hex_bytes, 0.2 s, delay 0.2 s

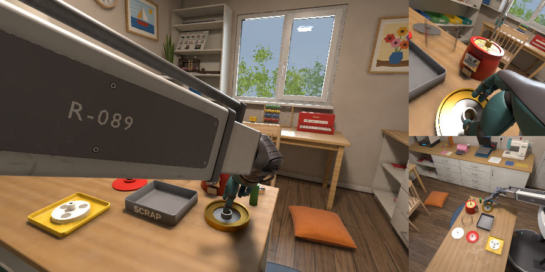R 80 328 546, -27 96 6, 18 -1 98, 43, tips 15 18 122, 24 76 123, 6 77 123, -8 30 72, -18 31 65. Base. Camera 380, 1 24 97, 100 -4 0

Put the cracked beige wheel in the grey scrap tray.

8C68D95F07FB8148048EB7FF81280080080080080D7F28018068078307FC809810800800800
